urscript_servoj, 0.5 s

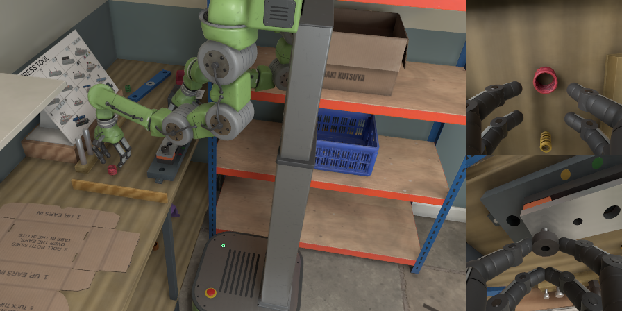R joints -22 -61 55 109 14 -99 -21, 350 -164 102, 42 -13 -90, 30 95 1, 22, tips 19 -17 146, 18 21 146, -18 6 146, -18 -5 146. L joints -18 -4 54 46 139 120 -29, 507 62 47, -1 0 -100, 100 -10 -1, 47, tips 18 32 147, 18 -32 147, -18 -32 147, -18 32 146. Torso joints 762. Base. Camera -97 1131 985, 13 -78 -62, -98 -19 3
servoj([-0.3821, -1.0698, 0.9610, 1.9021, 0.2444, -1.7215, -0.3638]) # right
rq_move(210) # right
set_thumb([0.019, -0.017, 0.146]) # right
set_index([0.018, 0.021, 0.146]) # right
set_middle([-0.018, 0.006, 0.146]) # right
set_ring([-0.018, -0.005, 0.146]) # right
servoj([-0.3074, -0.0656, 0.9436, 0.8073, 2.4302, 2.0878, -0.4997]) # left
rq_move(159) # left
set_thumb([0.018, 0.032, 0.147]) # left
set_index([0.018, -0.032, 0.147]) # left
set_middle([-0.018, -0.032, 0.147]) # left
set_ring([-0.018, 0.032, 0.146]) # left
set_torso([0.762])
set_base([0.000, 0.000, 0.0000])

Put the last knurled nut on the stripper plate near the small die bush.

servoj([-0.3804, -1.0644, 0.9527, 1.8947, 0.2388, -1.7083, -0.3683]) # right
rq_move(239) # right
set_thumb([0.018, -0.007, 0.143]) # right
set_index([0.018, 0.006, 0.141]) # right
set_middle([-0.018, -0.010, 0.138]) # right
set_ring([-0.018, 0.010, 0.138]) # right
set_thumb([0.018, 0.031, 0.147]) # left
set_ring([-0.018, 0.032, 0.147]) # left
set_base([0.000, 0.000, 0.0001])
